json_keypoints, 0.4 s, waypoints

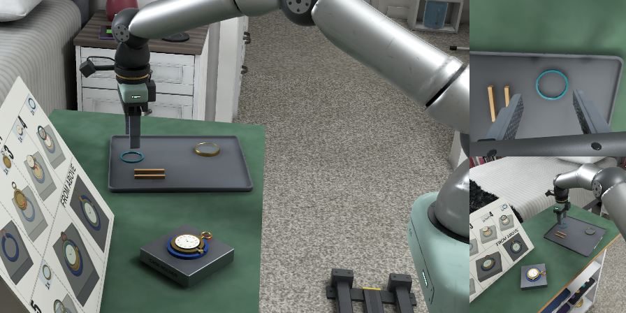R 671 -267 59, -1 0 -100, 29 -96 0, 59. Base. Camera 441 1099 708, 1 -90 -45, -100 -5 6
{"arm": {"points": [671.6, -267.3, 179.3, 659.6, -229.6, 59.4, 682.3, -304.9, 59.3]}, "base": [0.0, 0.0, 0.000]}

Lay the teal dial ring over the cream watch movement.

{"arm": {"points": [672.1, -273.5, 138.2, 661.4, -235.7, 18.2, 682.6, -311.4, 18.2]}}
